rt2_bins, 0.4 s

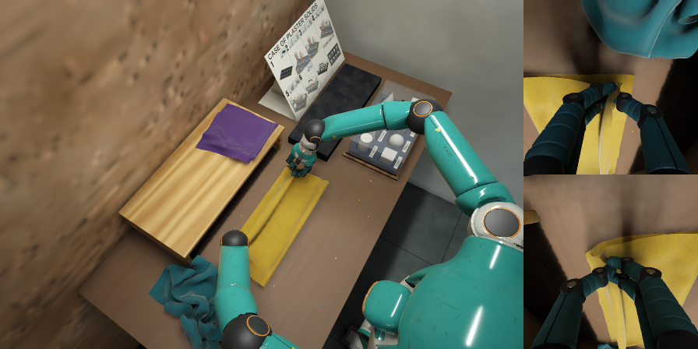R 571 -326 36, 18 12 -98, -98 6 -18, 0, tips 0 -1 144, 12 3 146, -12 -1 145. L 572 50 36, 18 -7 -98, 98 1 18, 0, tips 0 6 146, 12 -1 146, -12 -4 148. Base. Camera 280 269 1121, 30 -41 -86, -84 -55 -4

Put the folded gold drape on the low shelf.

0 130 128 125 128 128 128 255 128 128 128 128 128 128 128 128 128 130 128 125 128 129 128 255 128 128 128 128 128 128 128 128 128 128 128 128
